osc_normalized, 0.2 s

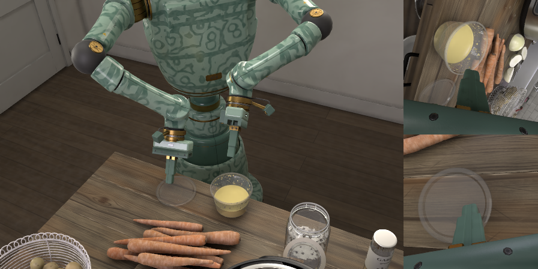R 496 -256 24, 49 -31 -81, -55 -84 -1, 0. L 578 -87 148, 57 -38 -73, 62 -39 68, 0. Camera 1424 -374 974, -74 18 -65, 29 95 -6

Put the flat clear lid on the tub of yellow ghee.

[0.000, 0.000, 0.000, 0.000, 0.000, 0.000, 1.00, 0.000, 0.000, 0.000, 0.000, 0.000, 0.000, 1.00]
